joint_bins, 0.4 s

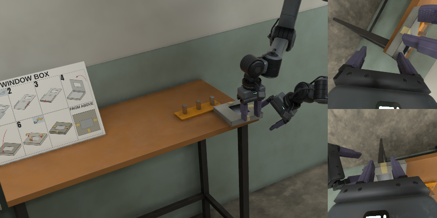R joints 12 5 -40 88 46 -102 89, 434 -102 842, -1 -7 -100, 99 -12 0, 46. L joints 28 23 -88 90 -2 -26 -52, 352 -112 798, 35 -67 -66, 31 -58 75, 87. Torso joints 523. Base. Camera 1454 1162 1709, -41 -79 -45, -86 50 -9

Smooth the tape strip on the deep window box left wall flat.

128 128 128 128 128 128 128 126 128 128 128 128 128 128 128 233 128 128 128 128
